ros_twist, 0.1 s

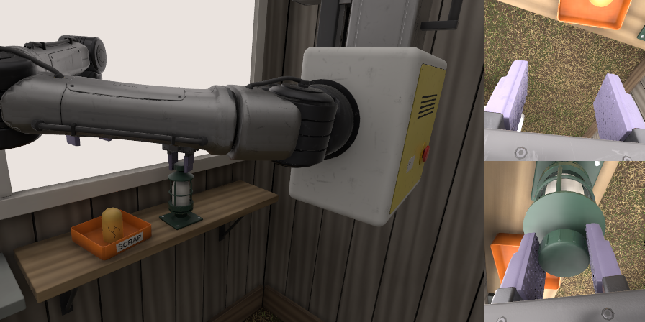R 502 59 177, 0 0 -100, -93 -37 0, 39. L 499 320 302, 0 0 -100, 5 -100 0, 62. Base. Camera -176 628 464, 59 -75 -29, -77 -63 6

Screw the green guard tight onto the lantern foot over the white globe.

right_twist: {linear: {x: 0.000, y: 0.000, z: 0.000}, angular: {x: -0.02, y: 0.00, z: -2.10}}
right_gripper: {position: 0.001}
left_twist: {linear: {x: 0.000, y: 0.000, z: 0.000}, angular: {x: 0.00, y: 0.00, z: 0.00}}
left_gripper: {position: 0.062}
cmd_vel: {linear: {x: 0.000, y: 0.000}, angular: {z: 0.00}}
